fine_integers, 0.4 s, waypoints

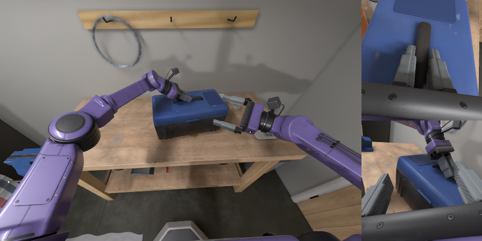R 465 -174 316, 54 84 -7, 78 -46 42, 94. L 676 -76 230, 12 -83 -54, -99 -15 0, 22. Camera 135 -5 604, 70 -4 -71, -5 -100 0
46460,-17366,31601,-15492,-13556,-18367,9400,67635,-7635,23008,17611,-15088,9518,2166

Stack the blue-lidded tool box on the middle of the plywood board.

46202,-17363,31707,-15466,-13571,-18391,9400,67477,-10801,20632,17429,-15184,9483,48
